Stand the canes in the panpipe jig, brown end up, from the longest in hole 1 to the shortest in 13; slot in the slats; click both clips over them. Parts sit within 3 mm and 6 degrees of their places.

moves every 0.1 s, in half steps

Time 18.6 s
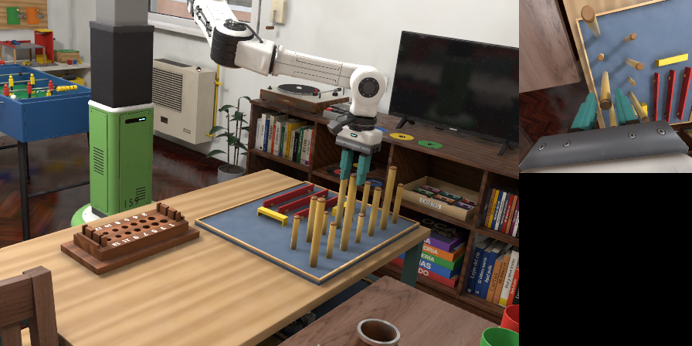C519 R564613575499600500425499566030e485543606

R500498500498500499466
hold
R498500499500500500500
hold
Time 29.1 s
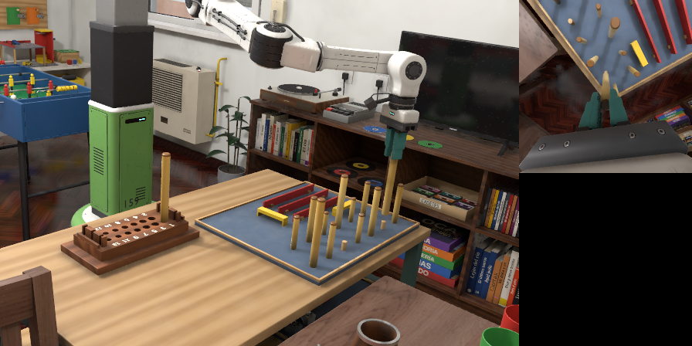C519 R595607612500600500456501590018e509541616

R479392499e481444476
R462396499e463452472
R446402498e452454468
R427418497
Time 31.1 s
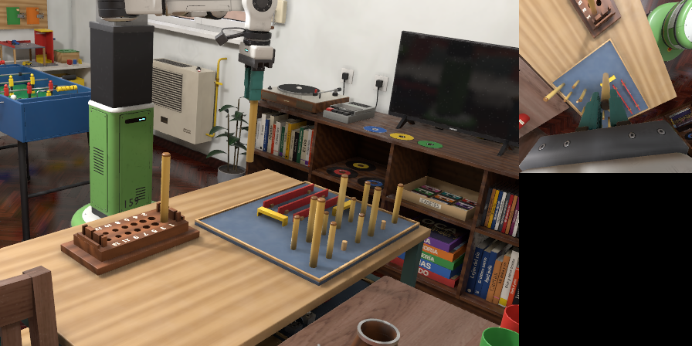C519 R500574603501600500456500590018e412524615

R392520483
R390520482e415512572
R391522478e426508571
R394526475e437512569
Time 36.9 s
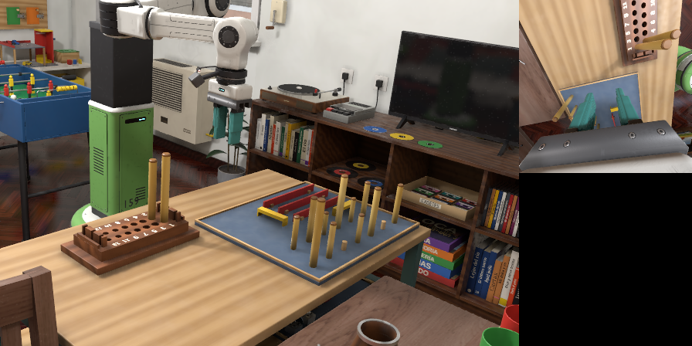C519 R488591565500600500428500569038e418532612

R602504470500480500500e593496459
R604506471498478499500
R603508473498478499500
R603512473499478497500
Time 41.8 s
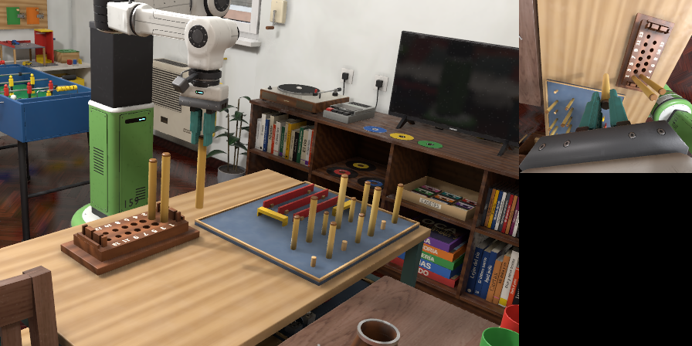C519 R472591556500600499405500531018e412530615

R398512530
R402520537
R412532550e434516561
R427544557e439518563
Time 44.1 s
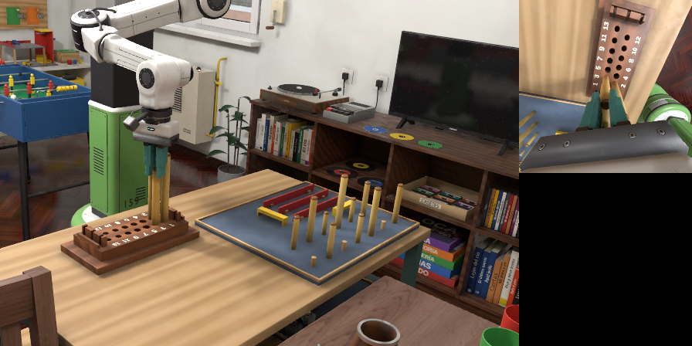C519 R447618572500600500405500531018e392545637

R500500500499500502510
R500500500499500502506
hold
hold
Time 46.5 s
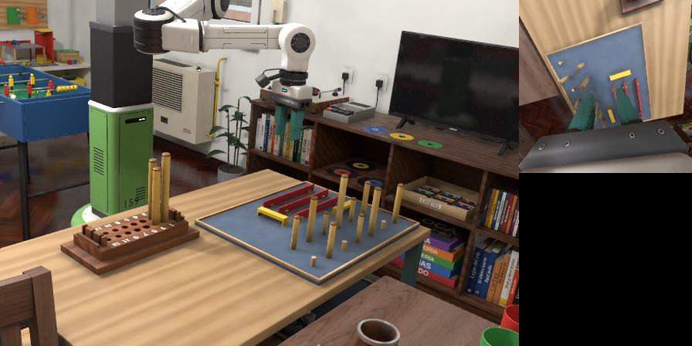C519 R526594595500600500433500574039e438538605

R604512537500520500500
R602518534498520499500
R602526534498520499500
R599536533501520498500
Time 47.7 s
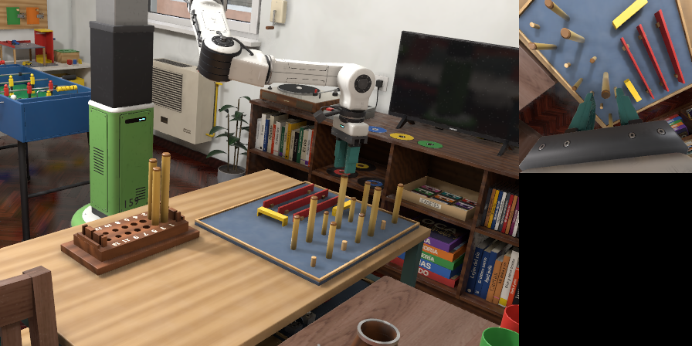C519 R564617608500600500457500590039e478552607

hold
hold
R498516499
R498532499499500502461
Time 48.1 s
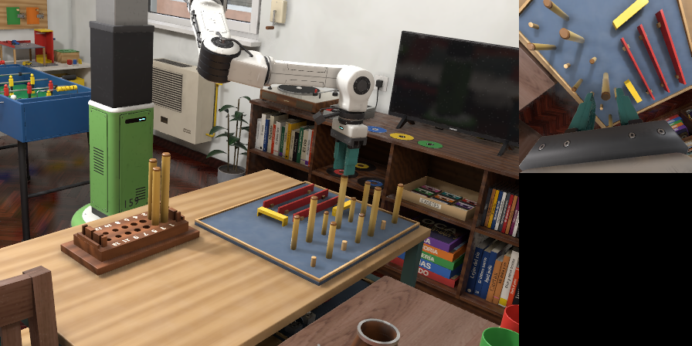C519 R564619608500600500457500590039e478552608

R498538499
R500532500
R500520500
R500506500
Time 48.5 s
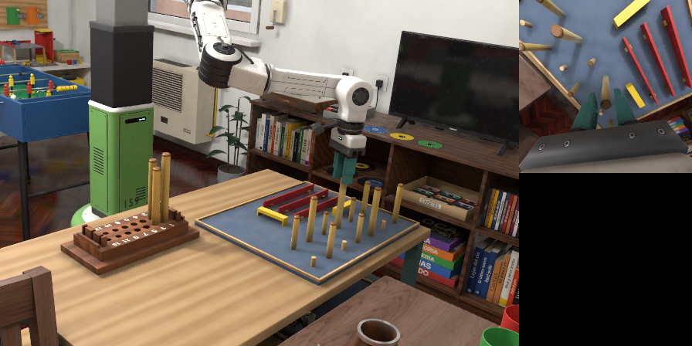C519 R564625607499600500457500590027e479556609

hold
hold
hold
hold
hold
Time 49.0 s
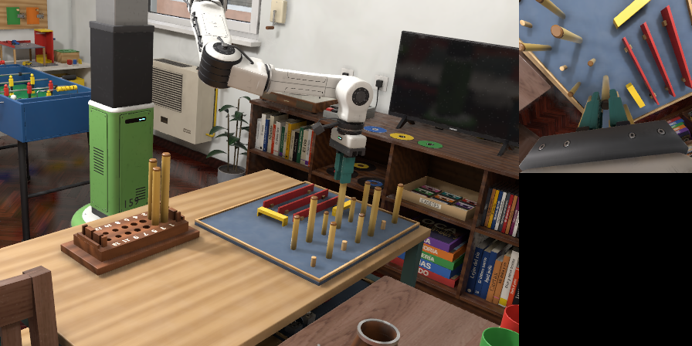C519 R564625607500600500457500590017e479556609

R500480500
R498456499
R495430496e491462484
R487416493e483454481
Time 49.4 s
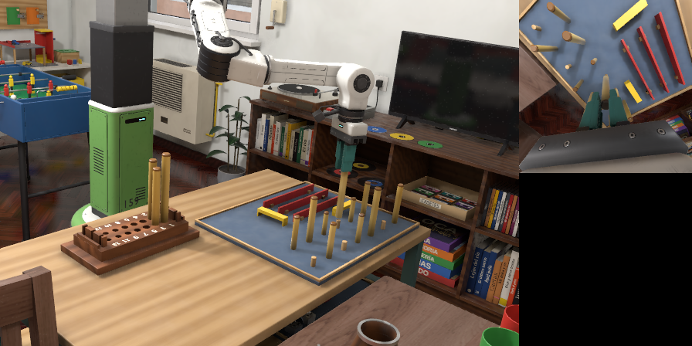C519 R563614607500600499457501590017e478552607

R464416481e462454480
R437426467e439460481
R419442459e421470485
R410456455e414478491
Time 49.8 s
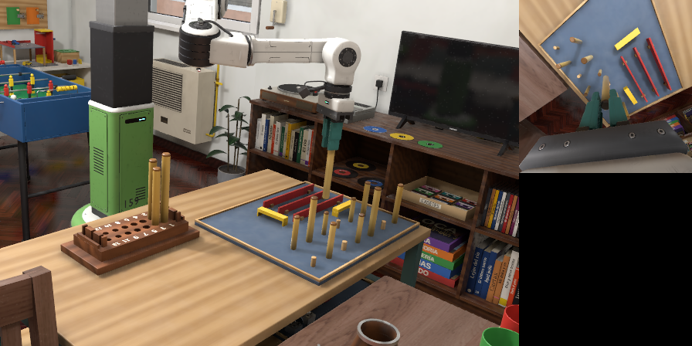C519 R550600600500600499457501590017e466543603

R403468455e408482497
R399476456e406484503
R398482458
R399486456
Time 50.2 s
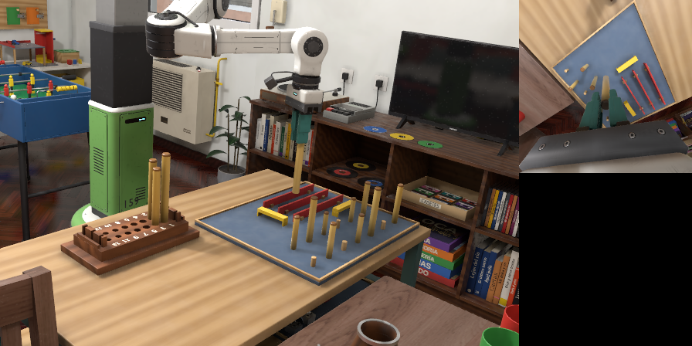C519 R531596592500600500457500590017e446540604

R399490456
R396492457
R396492457e419490526
R396492457e422482528
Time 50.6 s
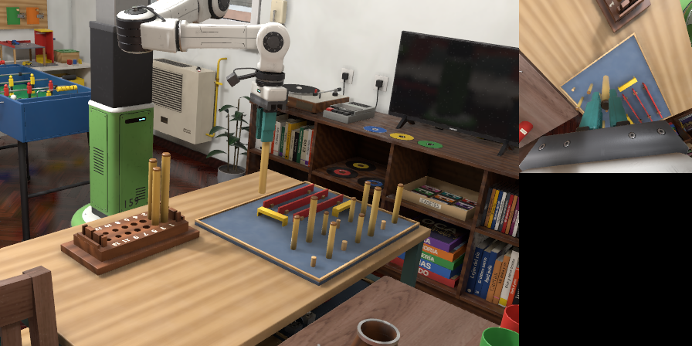C519 R509594582500600500457500590017e428539609

R398492458
R398492458
R397492455500500500500
R397492455
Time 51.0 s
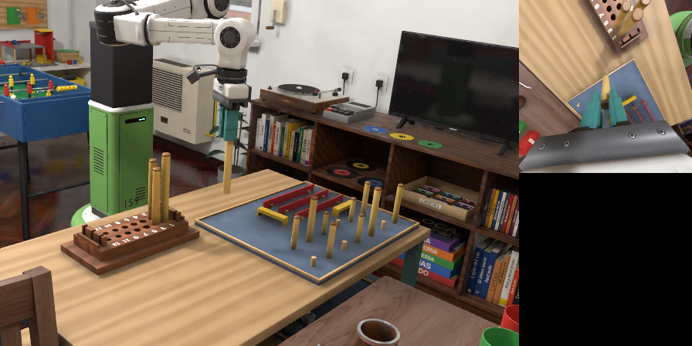C519 R485592572500600500457500590017e413537616

R398492458e448486533
R398492458e453486532
R396494459e458484530
R395496461
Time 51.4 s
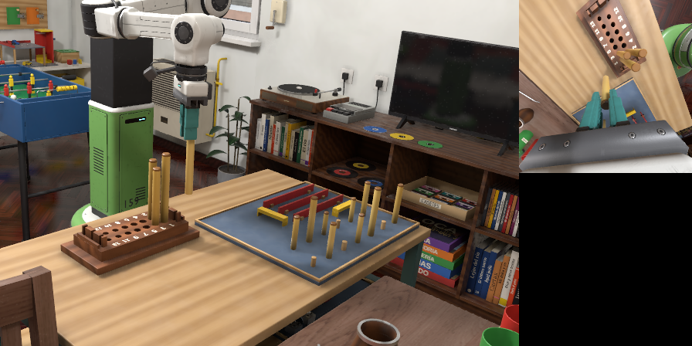C519 R463591563500600500456500590017e403535623

R393498466
R394504475
R401518497
R415530523
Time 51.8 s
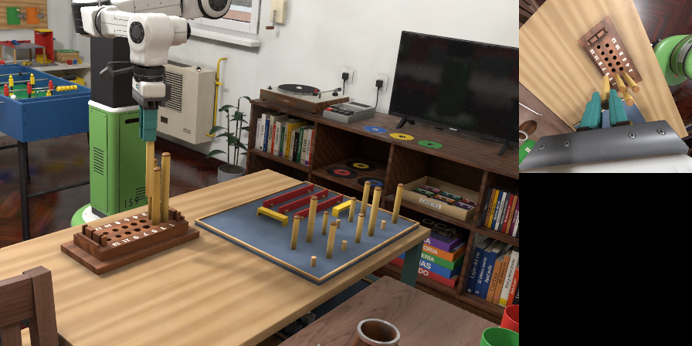C519 R444592560500600500456500590017e395535630

R447544553e453522560
R480556574
R500570566
R505578546
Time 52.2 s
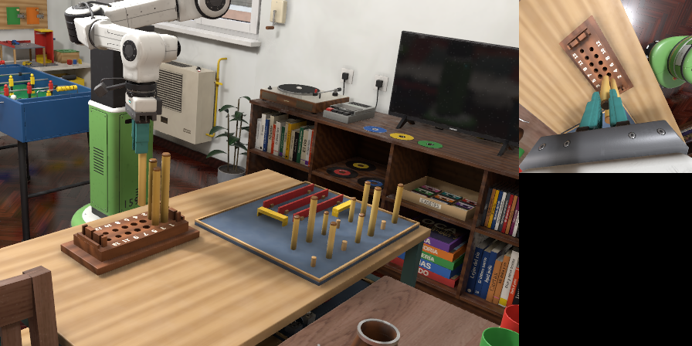C519 R437606573500600500457500590017e387542642

R503566522
R502544507
R500522500
hold
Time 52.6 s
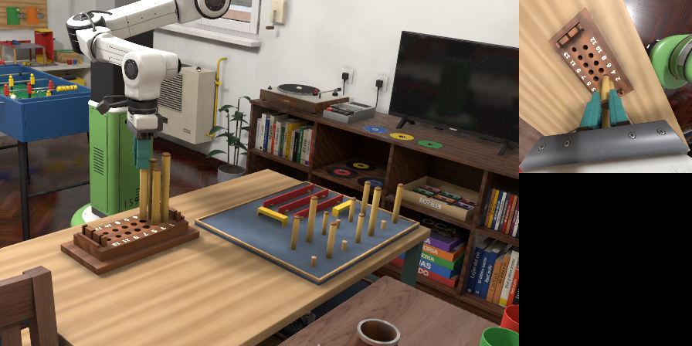C519 R438614575500600500457500590017e387548644

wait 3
R499502502
R499504502
R500508500
R500512500
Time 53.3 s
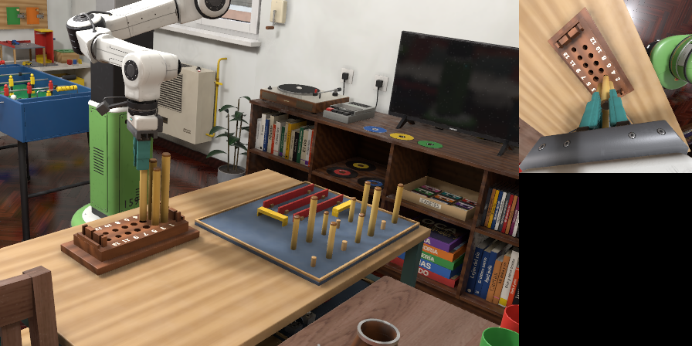C519 R438615575500600500457500590017e387549644

R500520500
R500526500
R502528501
R501524503
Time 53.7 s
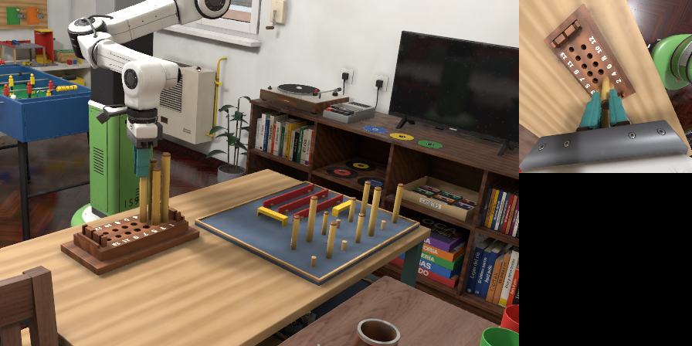C519 R438620575500600500456500590017e388552645

R501516503
hold
hold
R500500500500500500510
R500500500500500500506
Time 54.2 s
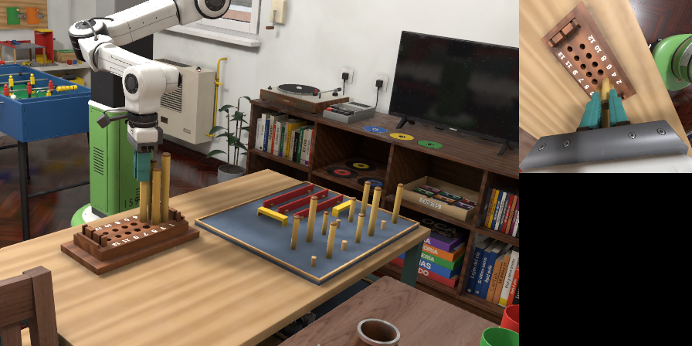C519 R438622575500600500456500590017e389553645

hold
hold
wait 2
R498496499
R498480499e495482496
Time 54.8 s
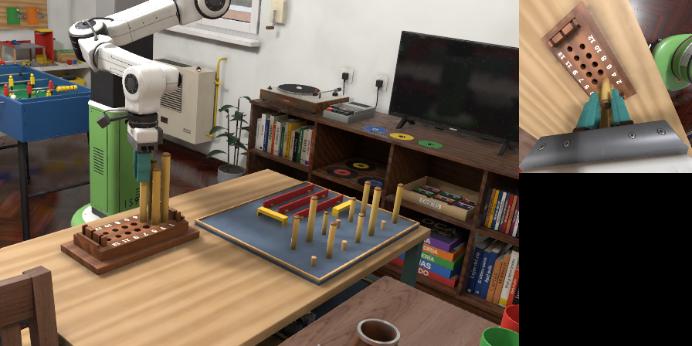C519 R438623575500600500456500590023e389553645

R500458500
R506430500
R516412502500498500515
R539412503500494500500
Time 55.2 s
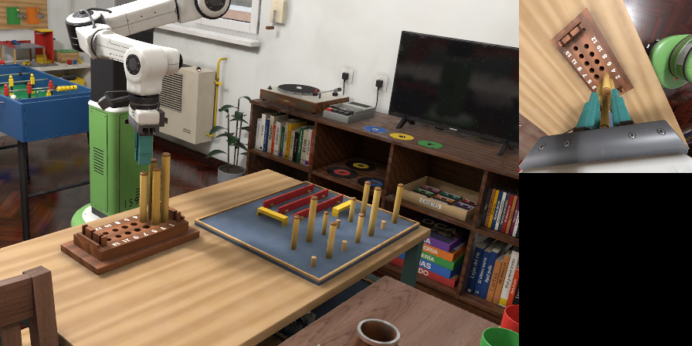C519 R439609575500600499456500590023e387545643

R564422506502490501500
R585442507502486501500e528466451
R597460509500484500500
R604472511500484500500
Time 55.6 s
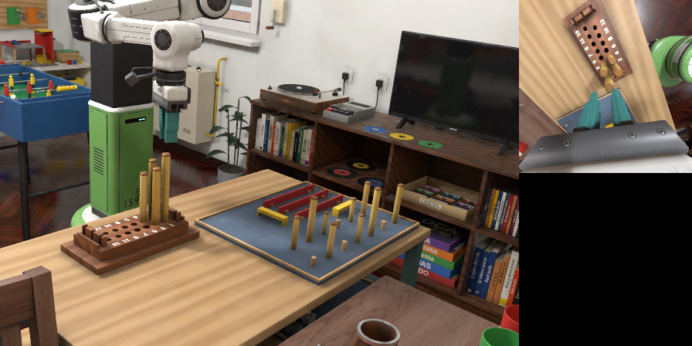C519 R453597576499600500449500586023e392539634

R608480513500484500500
R607486515500484500500
R606490518501484498500
R607494521501484498500e565496449
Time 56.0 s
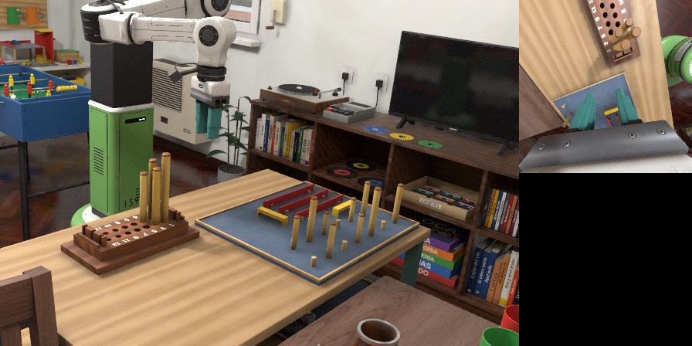C519 R478593579499600500438500579038e404538622

R607498521500484500500e571496449
R607502521500484500500e577498451
R607506521500484500500
R605506522501484498500
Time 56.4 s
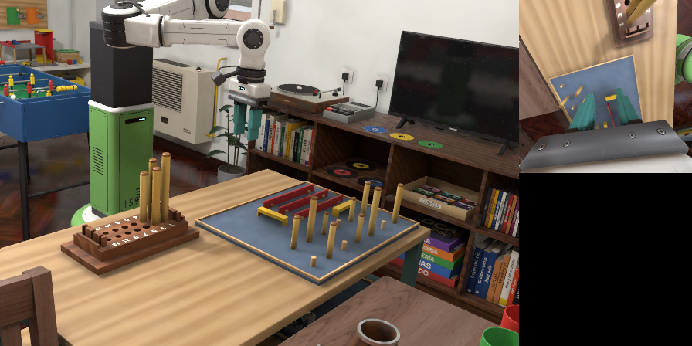C519 R501593584499600500430500571038e420538612

R605508522501484498500
R606508523500484500500
R608510525500484500500
R606510525499484497500e593500478
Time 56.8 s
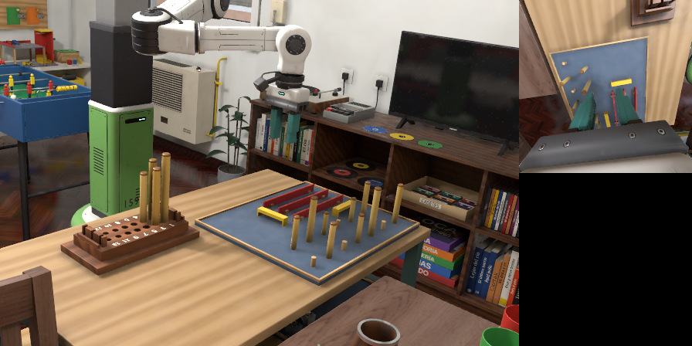C519 R524595589499600500422499562038e440540605

R604508524499484497500
R605508522500484500500
R606512523500484500500
R605516522500484500500
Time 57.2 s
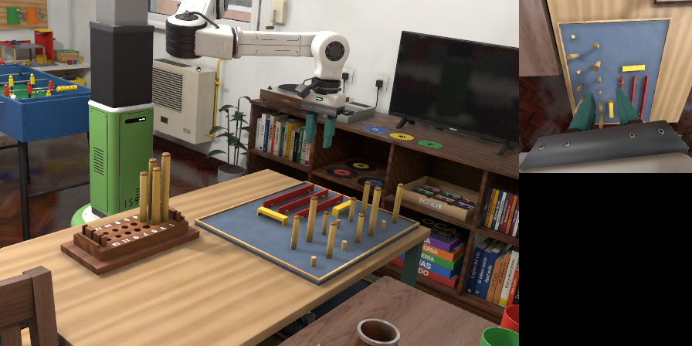C519 R546598593499600500415499552038e461540602

R603520522499484497500e597502507
R604524518499484497500
R603528515498484499500
R601538515500484500500
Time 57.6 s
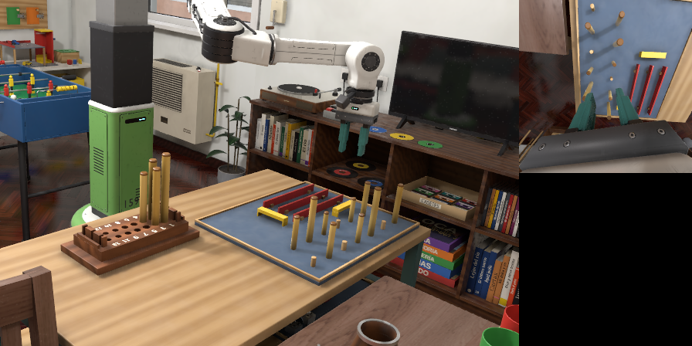C519 R568603598499600500409499542038e483541605

R594548510501484498500
R577560504499486497500
R557568501498488499500
R532560499e537520526
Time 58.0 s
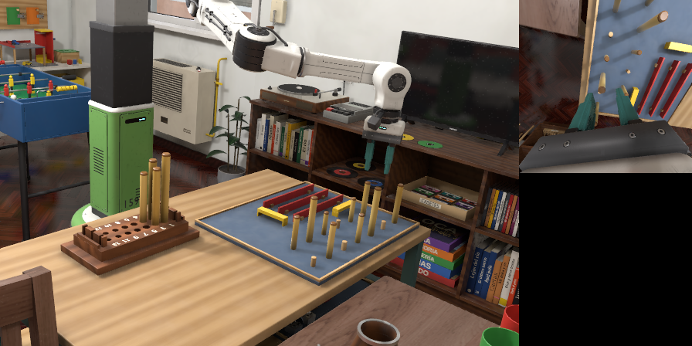C519 R585615599499600501405499532038e501545613

R511544498e512514513
R499522496499500497500
hold
hold
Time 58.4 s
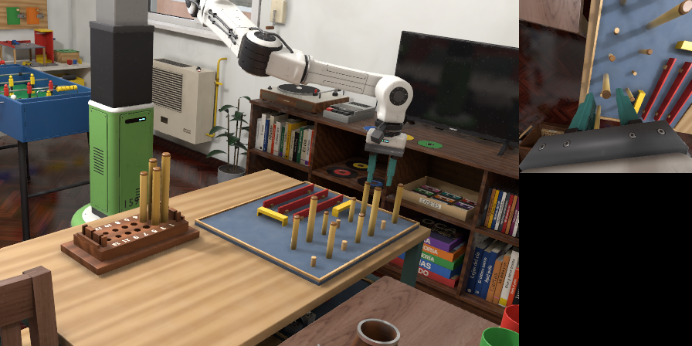C519 R586621599500600500405500531038e503548615

hold
R498516499
R498534499500500500462
R497540501
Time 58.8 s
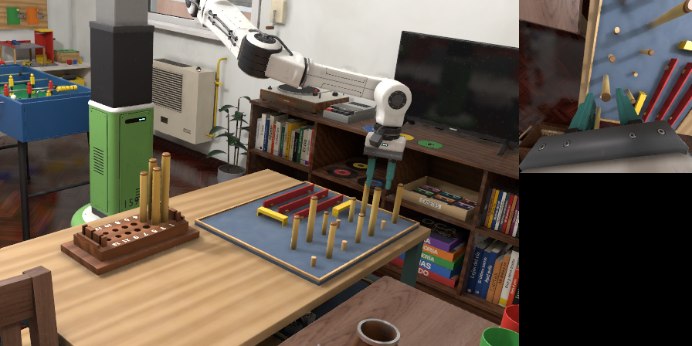C519 R586625599500600500405500531038e503550616

R500532500
R500518500
hold
hold
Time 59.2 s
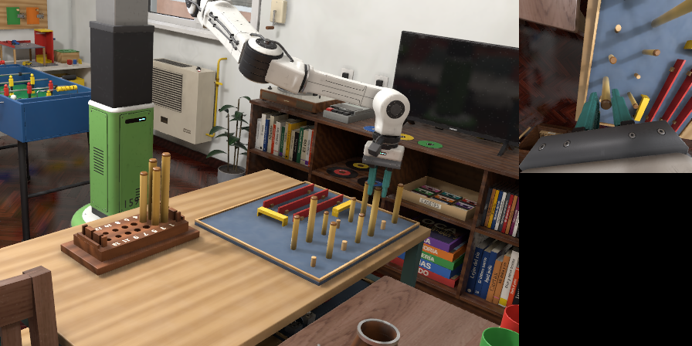C519 R586629599500600500405500531020e504552617

hold
hold
hold
hold
R500478500
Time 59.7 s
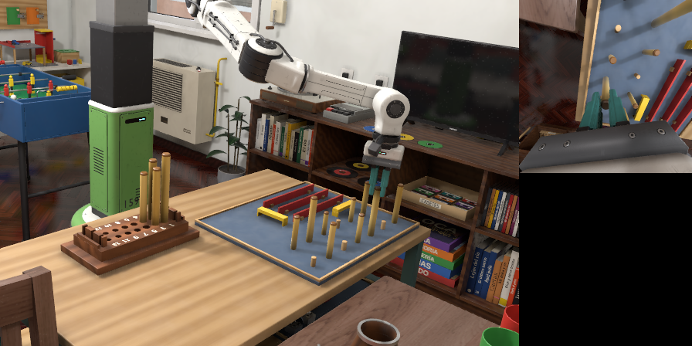C519 R586629599500600500405500531017e504552617

R498454499
R494426500e485460478
R483414500e474454472
R456416499e445460464
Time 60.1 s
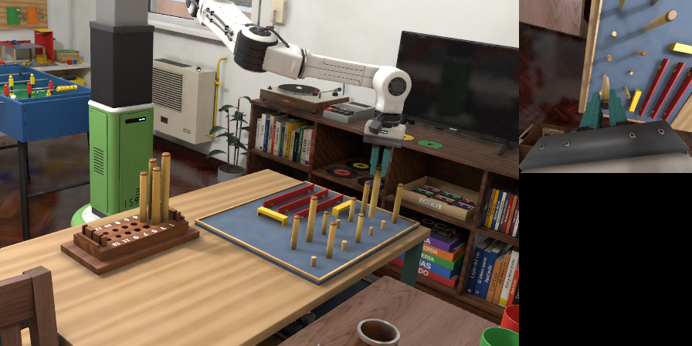C519 R583613599500600500405501531017e500545613

R424430499
R404444496
R396456495
R391464491
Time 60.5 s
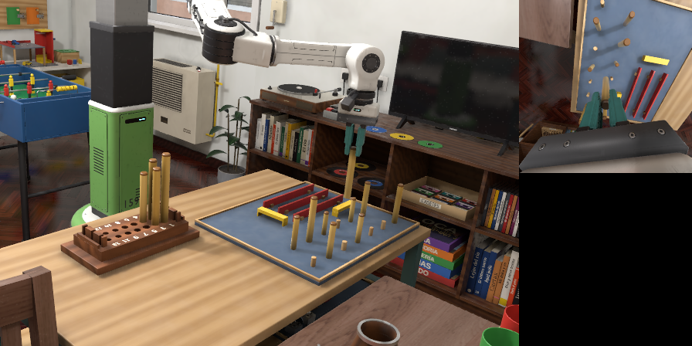C519 R564602598501600499405501531017e480541605

R390466487e394480482
R390470480
R390474476
R391480472
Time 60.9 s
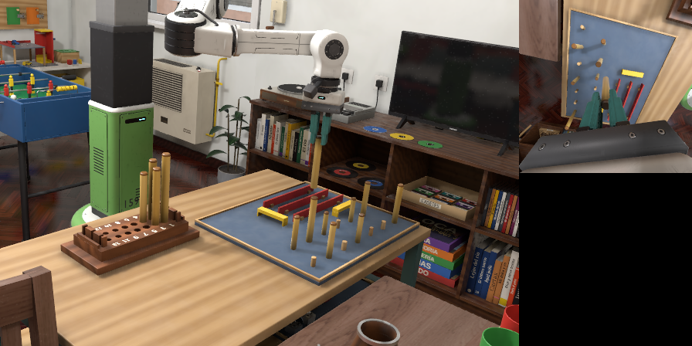C519 R541596593501600500405501531017e457538602

R391482466
R393486460e404488515
R395490456e409486519
R395494454e414488522
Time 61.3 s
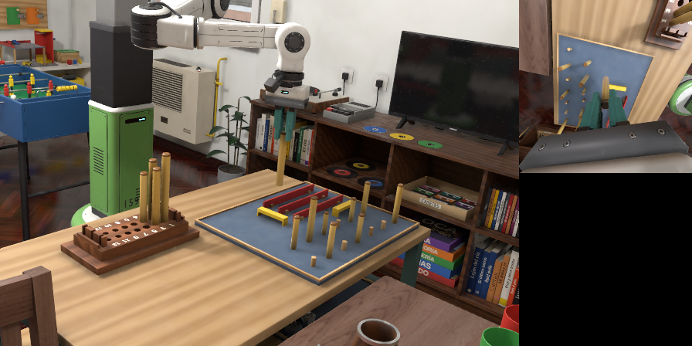C519 R518593585500600500405500531016e437536605

R397498451
R400498448
R400500446
R400502448
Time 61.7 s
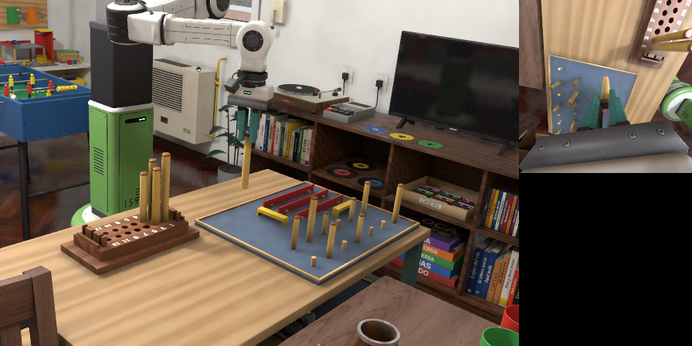C519 R499593575500600500405500531016e421535611

R398502447e443488529
R400502448
R398502447
R398506453
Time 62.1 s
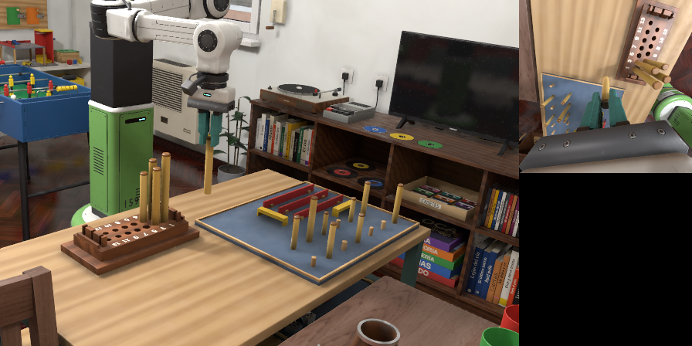C519 R475594563500600500405500531016e410534617

R396512459
R394524471e459504532
R395534486e454508539
R406546509e452518547
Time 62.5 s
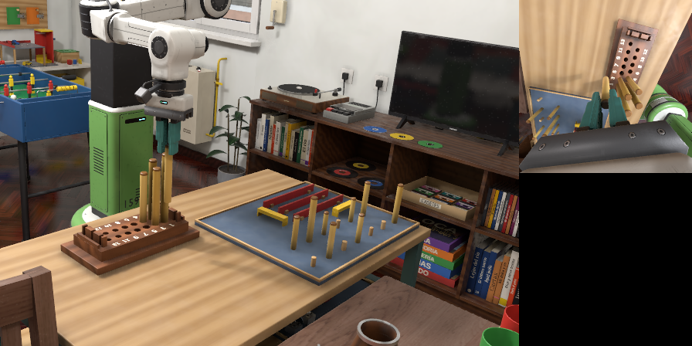C519 R456599558500600500405500531016e401535624

R419560531
R445568542
R466570543
R486560527
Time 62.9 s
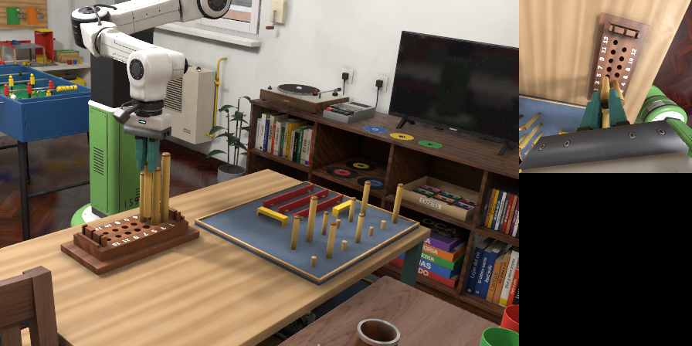C519 R442614566500600500405500531016e393543635

R496544511
R499522502
R500508500
hold
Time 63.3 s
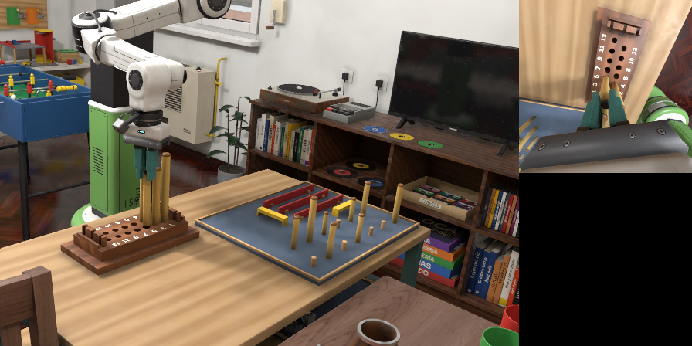C519 R442619567500600500405500531016e393546636

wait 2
R500500500
R500502500
R500508500
R502512501
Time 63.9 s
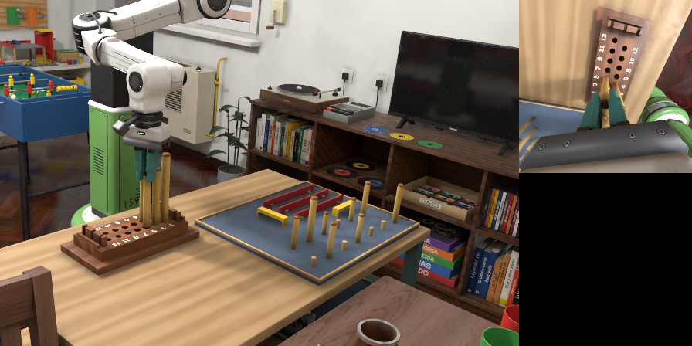C519 R442620566500600500405500531016e393547636

R501518503
R499524502
R500528500
R500526500
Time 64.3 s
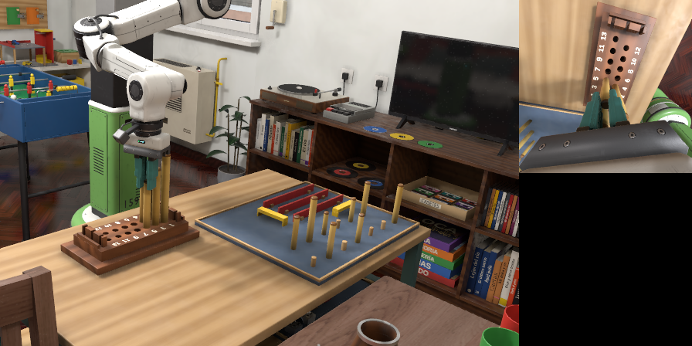C519 R442624567500600500405500531016e394550636

R500516500
R500506500497500501500
hold
hold
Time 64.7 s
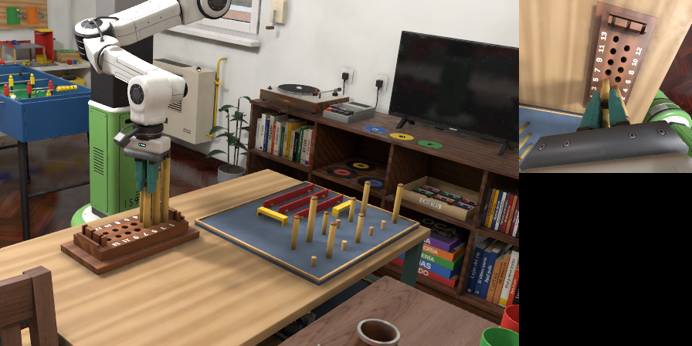C519 R443626567500600500405500531016e394551636

hold
R500500500500500500510
R500500500500500500506
hold
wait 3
